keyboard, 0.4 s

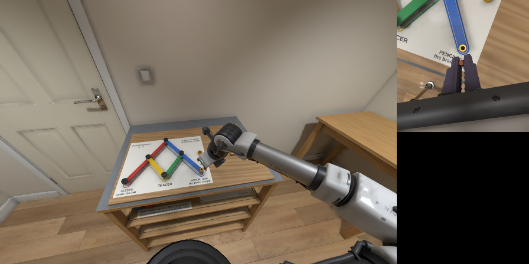R 32 449 359, -24 91 33, 75 -4 66, 7. Base. Camera 1372, 0 62 79, 100 0 0

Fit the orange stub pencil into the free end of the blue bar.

> a3 f1 w3 x7
